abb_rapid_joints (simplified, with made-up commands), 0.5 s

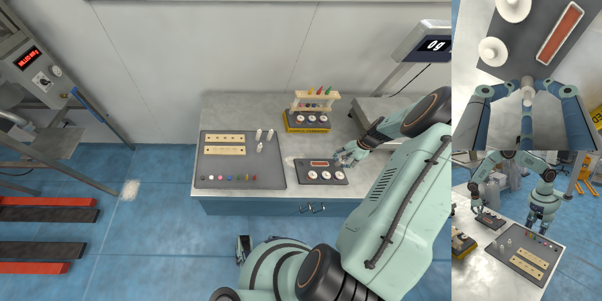R joints 38 53 83 7 40 -44, 434 -359 60, -1 1 -100, 100 2 -1, 29, tips 0 -22 147, 20 12 147, -20 11 146. Torso joints 286. Base. Camera 40 212 781, 52 2 -86, 3 -100 0
MoveAbsJ [37.8,52.5,82.9,6.9,40.0,-44.1], v10, fine, tool0;
g_MoveTo 29.1;
Set_thumb [0.0,-21.8,146.9];
Set_index [20.1,11.6,146.6];
Set_middle [-19.5,11.5,146.2];
Set_torso [285.8];
Set_base [0.0,0.0,0.0];

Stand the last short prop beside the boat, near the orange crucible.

MoveAbsJ [32.5,43.0,90.6,5.9,41.6,-38.0], v200, fine, tool0;
g_MoveTo 34.7;
Set_thumb [0.0,-25.8,147.0];
Set_index [22.2,12.6,146.7];
Set_middle [-22.9,12.8,147.3];
